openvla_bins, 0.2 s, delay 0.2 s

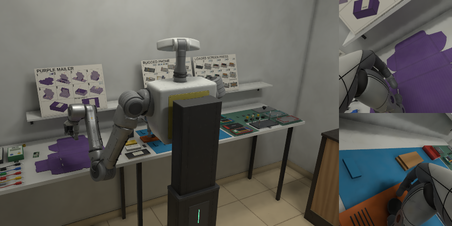R -116 158 2043, -2 94 35, 54 -29 79, 25, tips 15 22 122, 17 79 124, 7 47 80, -11 44 71. L -548 147 1673, -2 94 35, 65 28 -70, 4, tips 17 -36 122, 19 -66 124, 7 -47 81, -11 -43 71. Base. Camera 896, 2 -93 -35

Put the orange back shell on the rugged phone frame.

128 128 128 128 128 128 42 128 128 128 128 126 128 128 128 128 128 128 128 128 128 128 128 128 128 11 128 128 128 128 128 128 128 128 128 128 128 128 128 128 128
